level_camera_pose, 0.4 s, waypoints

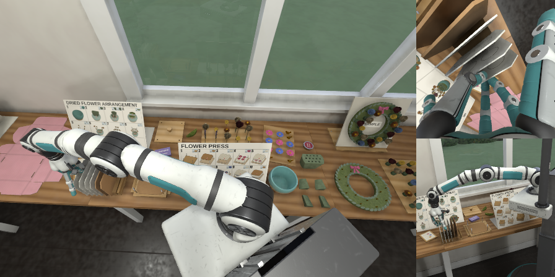R -601 784 367, 0 100 0, -100 0 3, 3, tips 0 -8 148, 112 -36 130, 7 8 148, -7 8 148, -113 -37 129. Base. Camera 942, 0 82 58, 100 0 0
R350696342500600500400500503003t500500500i500500500m500500500r500500500l500500500 B500500500

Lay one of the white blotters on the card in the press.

R349684341499600502400499501000t500515490i495501505m491489490r509489490l506502505
